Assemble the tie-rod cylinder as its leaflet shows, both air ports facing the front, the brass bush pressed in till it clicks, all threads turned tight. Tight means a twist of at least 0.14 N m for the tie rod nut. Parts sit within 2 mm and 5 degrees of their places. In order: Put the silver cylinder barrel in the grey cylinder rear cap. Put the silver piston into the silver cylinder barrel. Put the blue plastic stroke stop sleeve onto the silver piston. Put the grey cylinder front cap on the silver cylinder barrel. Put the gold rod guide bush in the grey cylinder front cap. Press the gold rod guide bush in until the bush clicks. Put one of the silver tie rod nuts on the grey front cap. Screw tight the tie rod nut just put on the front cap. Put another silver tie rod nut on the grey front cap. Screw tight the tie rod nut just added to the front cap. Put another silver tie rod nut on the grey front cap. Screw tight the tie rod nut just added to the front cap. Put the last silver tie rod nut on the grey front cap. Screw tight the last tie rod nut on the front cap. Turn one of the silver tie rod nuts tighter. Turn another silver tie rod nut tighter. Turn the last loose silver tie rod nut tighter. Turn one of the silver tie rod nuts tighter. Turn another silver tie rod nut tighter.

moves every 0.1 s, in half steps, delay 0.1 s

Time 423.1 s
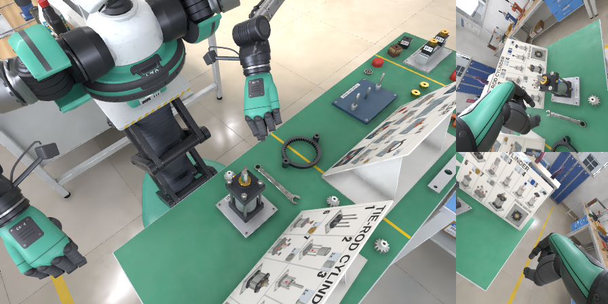C553 R421631289500600501571500429010t515529624i515564625m506544574r490540566l479539560e327594343 L518631362522598497506502600010t515471624i515436626m506456575r490460566l479461560e543580466

L574504577501460514500
L576504576501460512500
L574504574501460512500
L570504572499460513500
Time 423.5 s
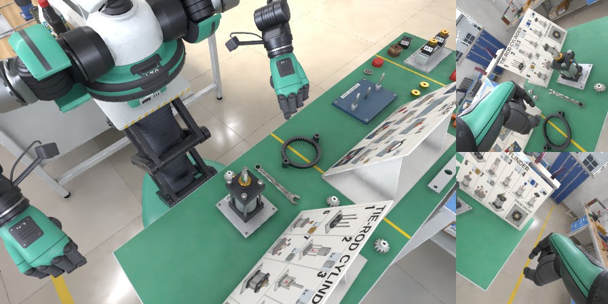C553 R421631289500600501571500429010t515529624i515564625m506544574r490540566l479539560e327594343 L533631379512599501476502597010t515471624i515436626m506456575r490460566l479461560e539590485

L566504570498462511500
L564504567497464510500
L558502559499468508500
L549502551499474508500
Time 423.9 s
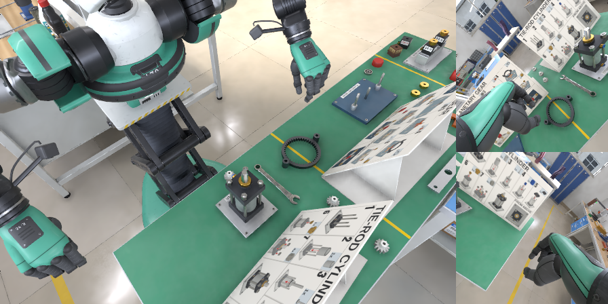C553 R421631289500600500571500429010t515529624i515564625m506544574r490540566l479539560e327594343 L548632394503600501450501586010t515471624i515436626m506456575r490460566l479461560e532597498

L536502538499480506500
L523502525500486503500
L511500512
hold
